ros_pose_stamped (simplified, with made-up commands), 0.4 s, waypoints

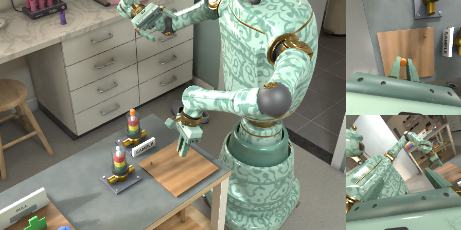R 387 -148 364, -33 94 -7, 87 28 -40, 110. L 475 227 97, 23 0 -97, -1 -100 0, 17. Camera 939 1281 1141, -30 -73 -61, -92 38 -1
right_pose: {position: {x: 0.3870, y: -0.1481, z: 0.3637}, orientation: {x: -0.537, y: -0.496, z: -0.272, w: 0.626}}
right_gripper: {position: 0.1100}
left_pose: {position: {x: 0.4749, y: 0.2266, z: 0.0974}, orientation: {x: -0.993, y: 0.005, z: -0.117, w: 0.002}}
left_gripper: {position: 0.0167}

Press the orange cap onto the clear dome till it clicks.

right_pose: {position: {x: 0.3867, y: -0.1481, z: 0.3640}, orientation: {x: -0.536, y: -0.496, z: -0.272, w: 0.626}}
left_pose: {position: {x: 0.6195, y: 0.1933, z: 0.1593}, orientation: {x: -0.993, y: 0.004, z: -0.120, w: 0.001}}
left_gripper: {position: 0.0000}
